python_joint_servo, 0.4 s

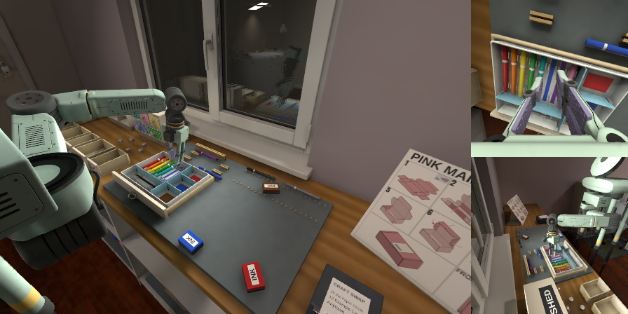R joints -81 105 90 109 83 92 -41, 641 241 95, -4 17 -98, 21 -96 -18, 24. Torso joints 584. Base. Camera 207 -396 563, 67 51 -54, 61 -79 0
arm.servo_j([-1.410, 1.836, 1.563, 1.908, 1.454, 1.606, -0.712])
arm.gripper.move(0.024)
torso.move(0.584)
base.move(0.000, 0.000, 0.000)

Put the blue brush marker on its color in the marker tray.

arm.servo_j([-1.302, 1.839, 1.582, 1.796, 1.357, 1.604, -1.200])
